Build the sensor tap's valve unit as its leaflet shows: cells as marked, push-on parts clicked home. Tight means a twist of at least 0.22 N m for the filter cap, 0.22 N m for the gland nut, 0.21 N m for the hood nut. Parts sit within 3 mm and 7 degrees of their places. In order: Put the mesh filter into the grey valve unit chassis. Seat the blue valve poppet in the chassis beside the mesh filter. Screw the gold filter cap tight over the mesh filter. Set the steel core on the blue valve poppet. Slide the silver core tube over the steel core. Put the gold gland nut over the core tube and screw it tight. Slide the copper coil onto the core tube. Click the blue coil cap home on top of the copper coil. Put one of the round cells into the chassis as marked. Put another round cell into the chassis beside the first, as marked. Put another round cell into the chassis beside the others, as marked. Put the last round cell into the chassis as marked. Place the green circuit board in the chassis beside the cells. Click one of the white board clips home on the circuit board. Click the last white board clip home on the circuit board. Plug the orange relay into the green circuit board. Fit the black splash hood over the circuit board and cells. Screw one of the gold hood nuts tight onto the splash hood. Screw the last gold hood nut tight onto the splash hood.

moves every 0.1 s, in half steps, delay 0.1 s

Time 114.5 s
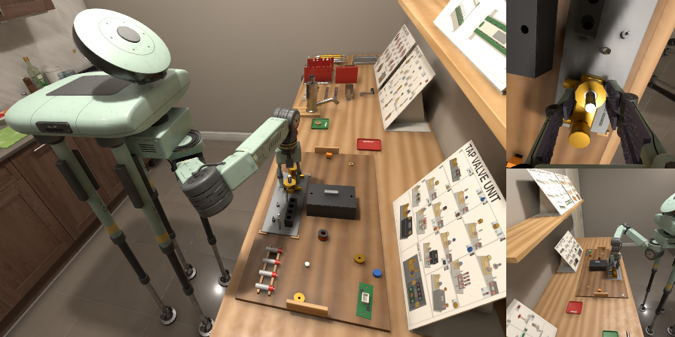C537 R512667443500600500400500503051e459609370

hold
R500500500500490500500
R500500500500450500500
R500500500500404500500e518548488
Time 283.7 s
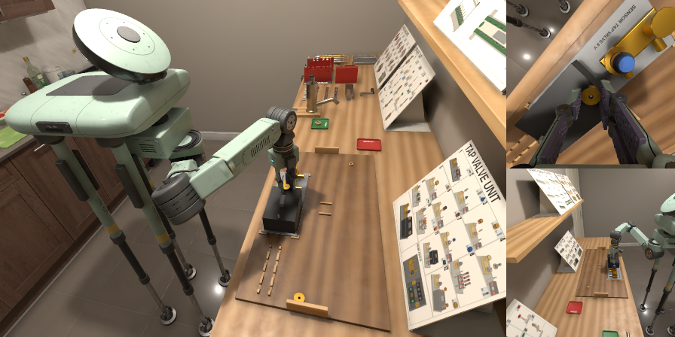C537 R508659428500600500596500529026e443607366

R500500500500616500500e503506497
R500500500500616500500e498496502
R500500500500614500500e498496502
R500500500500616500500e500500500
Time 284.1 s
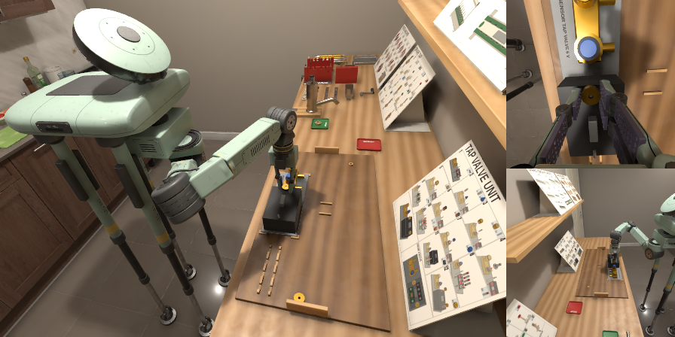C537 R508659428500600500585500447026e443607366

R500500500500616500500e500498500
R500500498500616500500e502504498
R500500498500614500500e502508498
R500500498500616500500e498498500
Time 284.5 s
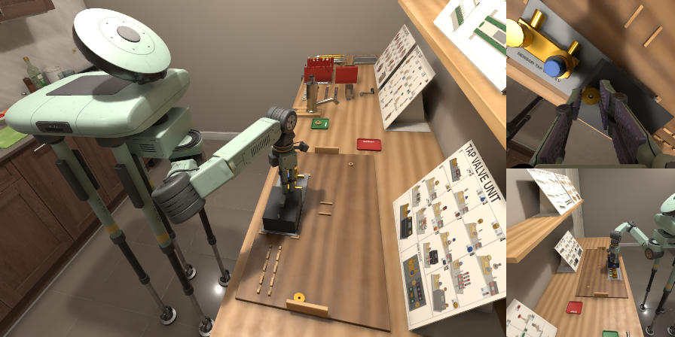C537 R508659428500600500519500402026e444608366

R500500498500620500500e498498500
R500500498500618500500e498500498
R500500498500610500500e500502500
R500500498500598500500e500502500
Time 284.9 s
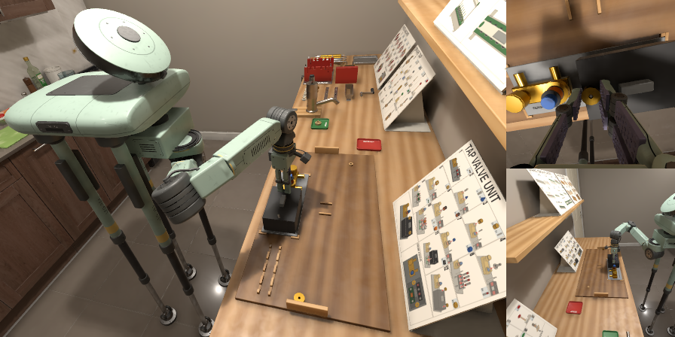C537 R508659428500600500440500420026e443607366

R500500498500584500500e500504498
R500500498500570500500
R500500500500550500500
R500500500500526500500
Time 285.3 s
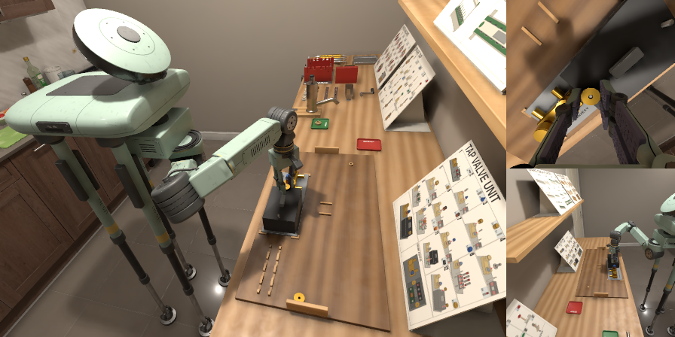C537 R508659428500600500409500459026e442605366

hold
hold
R500500500500520500500e510522492
R500500500500536500500e510524492
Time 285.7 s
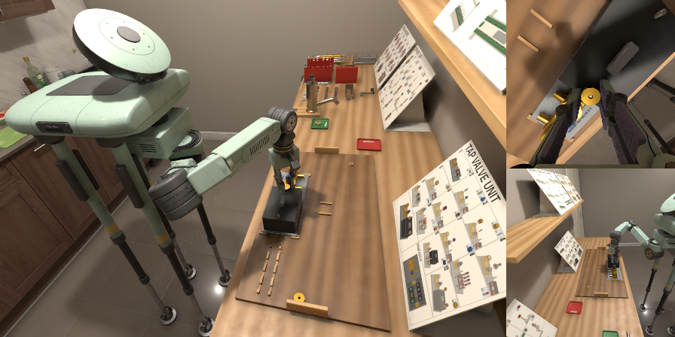C537 R508659428500600500406500467026e443607366

R500500500500530500500
hold
hold
R498500500500504500510
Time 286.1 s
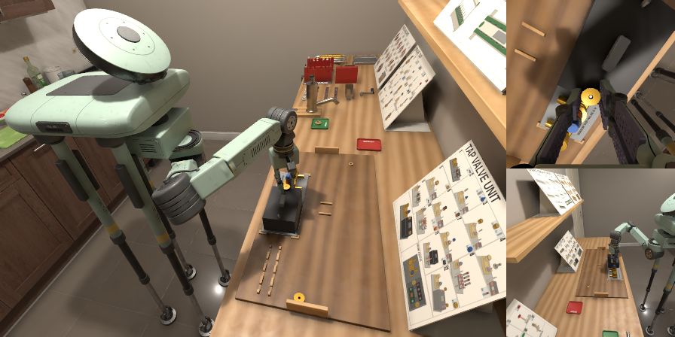C537 R508659428500600500402500479026e443608366

R498500500500502500508
hold
hold
R502496500
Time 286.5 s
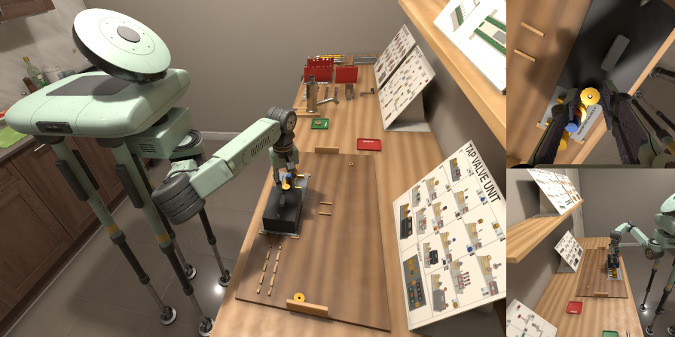C537 R508659428500600500402500479034e443607366

R502478498500498500500
R500460490500490500510
R499462459500462500500
R499480429500432500500
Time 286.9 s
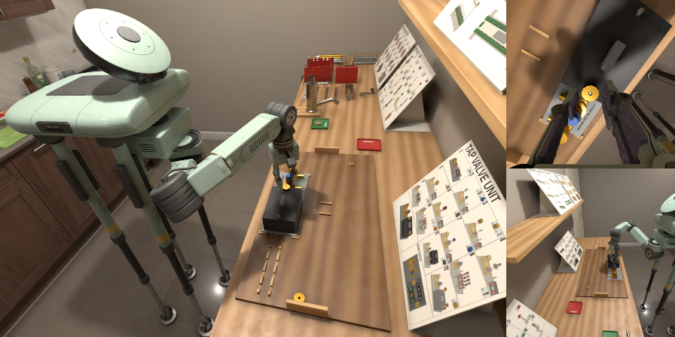C537 R508653425500600500405500468039e442608365

R499496404500410500500e475580469
R500502389500396500500e475588471
R499506384498390500500e476586476
R498508388498394500500e478572484
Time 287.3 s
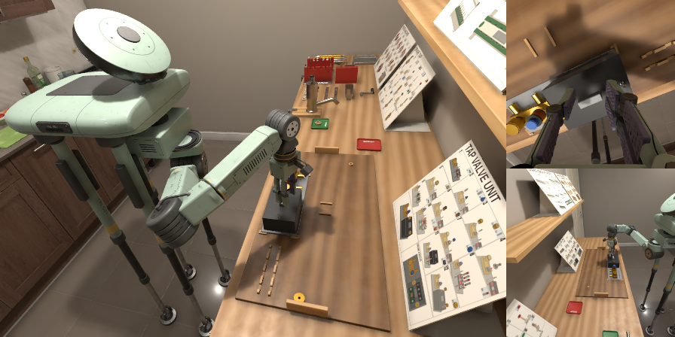C537 R508652403500600501449501414044e436625359

R498510390498396500500e465536491
R500510396498400500500e460506496
R499508400498404500500e459492499
R501508400498404498500e462480502
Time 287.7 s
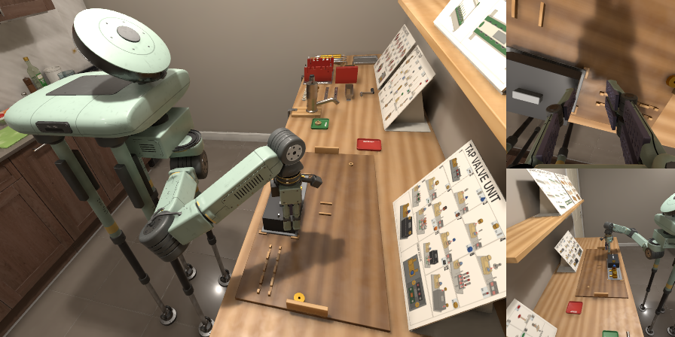C537 R508654381500600501519501402044e428630358

R500508398498404498500e466478503
R500508396498402498500e472478504
R500512396498402498500e482480504
R500526396498402498500e477468507
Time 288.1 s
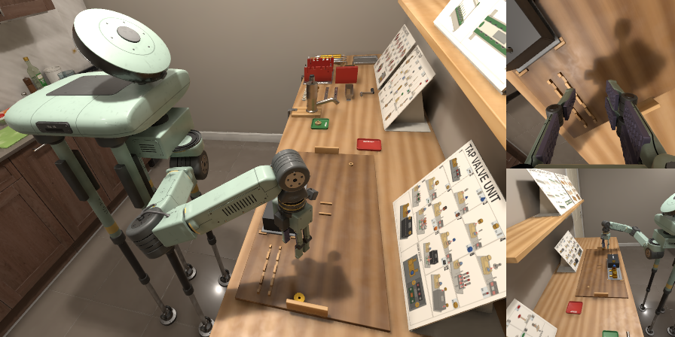C537 R507656359500600501578501438044e423625359

R499538400498406498500e482456510
R498548415498420498500e491480504
R500552434498438498500
R500554463498464500500
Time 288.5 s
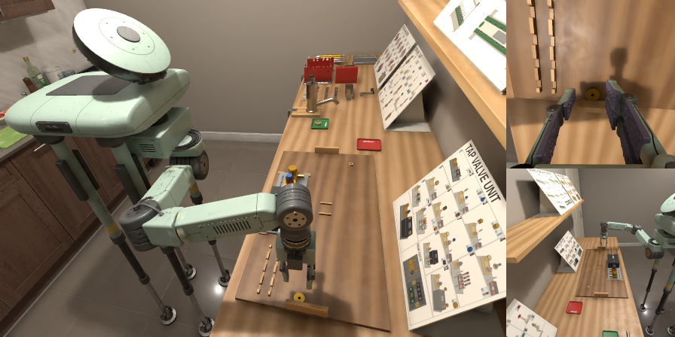C537 R507665342500600501600500491044e420623359

R501544485498486500500
R502524498
hold
R500502500
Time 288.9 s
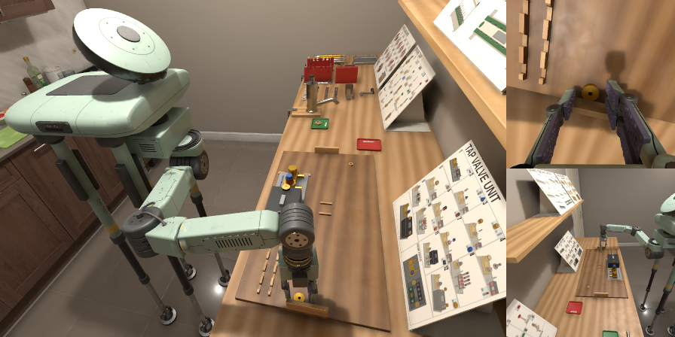C537 R507671340500600500600500497044e420626359

hold
R500502502
R499510504
R499520506
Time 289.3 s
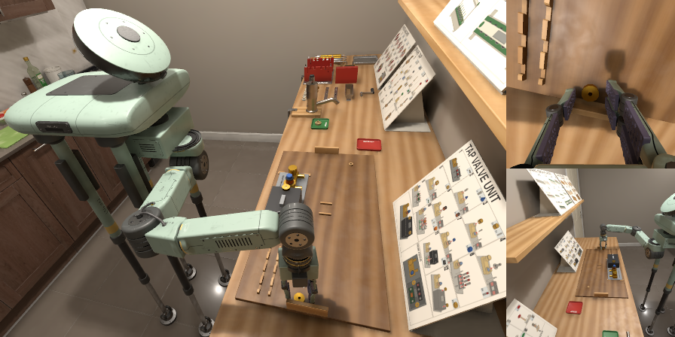C537 R507672340500600500600500497044e420626359

R498520502
R499514496
hold
hold
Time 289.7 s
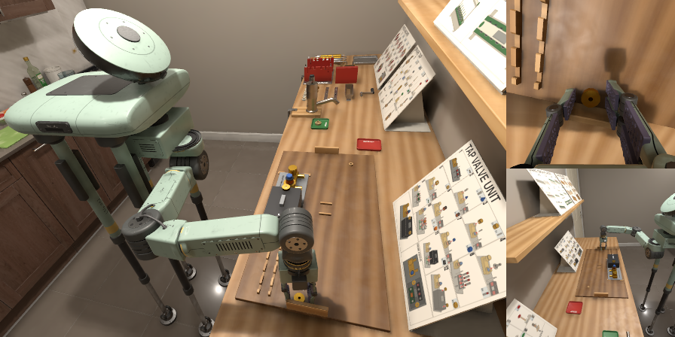C537 R507675340500600500600500497044e420628358

R500500500500498500477
hold
hold
hold
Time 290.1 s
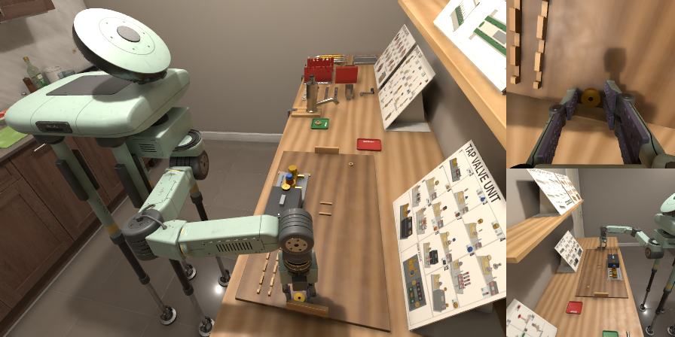C537 R507675340500600500600500498031e420628358

hold
hold
hold
R500500500500500500494
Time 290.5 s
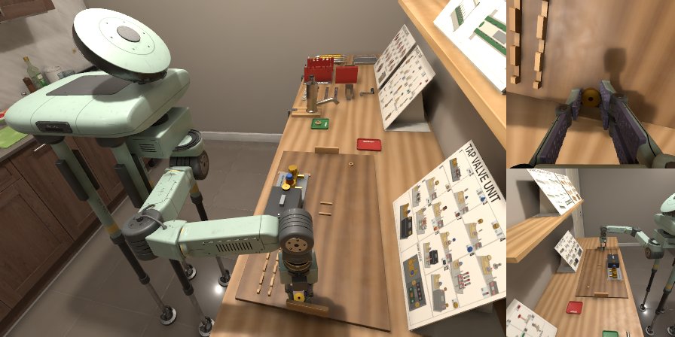C537 R507675340500600500600500498026e420628358

hold
hold
hold
hold
